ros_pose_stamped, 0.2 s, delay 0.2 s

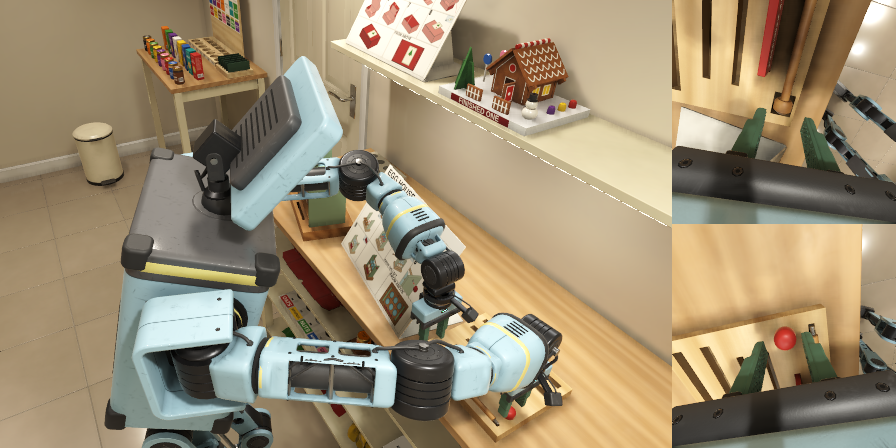R 630 -214 62, 0 0 -100, -93 -38 0, 42. L 510 -21 80, 1 -1 -100, -92 -39 -1, 42. Base. Camera 149 -808 999, 13 80 -58, 99 -15 1
right_pose: {position: {x: 0.6297, y: -0.2138, z: 0.0617}, orientation: {x: -0.830, y: 0.558, z: 0.000, w: 0.001}}
right_gripper: {position: 0.0416}
left_pose: {position: {x: 0.5099, y: -0.0211, z: 0.0800}, orientation: {x: 0.833, y: -0.553, z: 0.007, w: 0.000}}
left_gripper: {position: 0.0423}
base: {forward: 0.0000, left: 0.0000, turn_left: 0.000}

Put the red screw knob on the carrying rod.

right_pose: {position: {x: 0.6290, y: -0.2148, z: 0.0396}, orientation: {x: -0.827, y: 0.562, z: 0.000, w: 0.001}}
left_pose: {position: {x: 0.5101, y: -0.0211, z: 0.0801}, orientation: {x: 0.833, y: -0.553, z: 0.007, w: 0.000}}
base: {forward: 0.0000, left: 0.0002, turn_left: 0.000}
